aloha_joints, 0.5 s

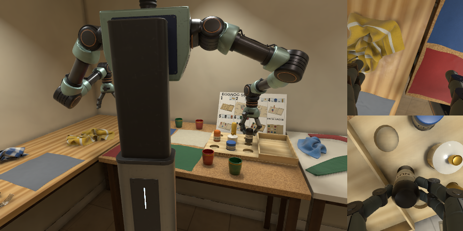R joints -29 66 106 59 -68 -36, 316 -480 99, 0 -1 -100, 62 78 -1, 32, tips 0 -26 145, 12 24 147, -12 24 146. L joints 4 37 118 42 -115 108, 406 357 224, 0 0 -100, 0 -100 0, 126, tips 0 75 145, 12 -74 147, -12 -74 147. Torso joints 845. Base. Camera -780 -185 510, 95 11 -28, 11 -99 -2
[0.070, 0.652, 2.056, 0.740, -2.011, 1.892, 1.00, 0.000, 0.075, 0.145, 0.012, -0.074, 0.147, -0.012, -0.074, 0.147, -0.514, 1.154, 1.850, 1.026, -1.190, -0.620, 0.26, 0.000, -0.026, 0.145, 0.012, 0.024, 0.147, -0.012, 0.024, 0.146, 0.845, 0.000, 0.000, 0.000]

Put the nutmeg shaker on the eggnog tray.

[0.069, 0.653, 2.056, 0.740, -2.011, 1.892, 1.00, 0.000, 0.075, 0.145, 0.012, -0.074, 0.147, -0.012, -0.074, 0.147, -0.510, 1.119, 1.838, 1.001, -1.196, -0.638, 0.14, 0.000, -0.016, 0.142, 0.012, 0.016, 0.145, -0.012, 0.018, 0.145, 0.845, 0.000, 0.000, 0.000]
